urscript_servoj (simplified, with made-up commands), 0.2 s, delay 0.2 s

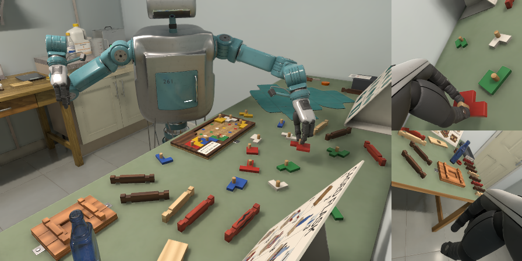R joints 7 57 49 133 73 -106 17, 380 -441 975, 0 0 -100, 100 0 0, 12, tips 15 28 125, 15 65 126, 7 43 74. L joints 75 53 -56 86 54 -66 30, 651 361 861, 1 1 -100, -100 -3 -1, 0, tips 15 -36 124, 16 -59 126, 6 -44 69. Torso joints 202. Base. Camera 1410 -153 1310, -89 17 -43, 20 98 -3
right: servoj([0.1273, 1.0031, 0.8502, 2.3132, 1.2768, -1.8519, 0.2885])
right: rq_move(224)
right: set_thumb([0.015, 0.028, 0.125])
right: set_index([0.015, 0.065, 0.126])
right: set_middle([0.007, 0.043, 0.074])
left: servoj([1.3120, 0.9287, -0.9827, 1.4942, 0.9452, -1.1594, 0.5308])
left: rq_move(254)
left: set_thumb([0.015, -0.036, 0.124])
left: set_index([0.016, -0.059, 0.126])
left: set_middle([0.006, -0.044, 0.069])
set_torso([0.202])
set_base([0.000, 0.000, 0.0000])

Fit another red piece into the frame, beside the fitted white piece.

right: rq_move(223)
right: set_thumb([0.015, 0.028, 0.124])
right: set_index([0.015, 0.066, 0.126])
right: set_middle([0.006, 0.043, 0.074])
left: servoj([1.1795, 1.1558, -0.9300, 1.8125, 1.3091, -1.0416, 0.0779])
left: rq_move(255)
left: set_thumb([0.015, -0.041, 0.123])
left: set_index([0.016, -0.053, 0.124])
set_base([0.000, 0.000, 0.0001])
